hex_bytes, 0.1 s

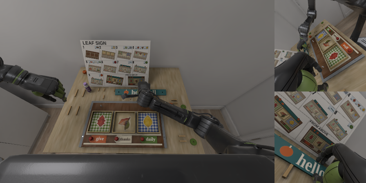R 24 581 393, 0 97 26, 2 -26 97, 30, tips 16 26 123, 24 70 125, 6 70 125, -10 40 63, -21 39 57. L -352 408 230, 0 100 0, -100 0 1, 18, tips 15 -23 124, 15 -70 125, 6 -43 74, -10 -40 66, -21 -39 60. Base. Head 0 56. Camera 1405, 0 83 56, 100 0 0

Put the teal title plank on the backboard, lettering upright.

800800800800800800DDB7F98207FF8047E67F68017E080180180A7ED800800800800800800800800800CFD800800800800800800800800800800800800800800800800800800800800
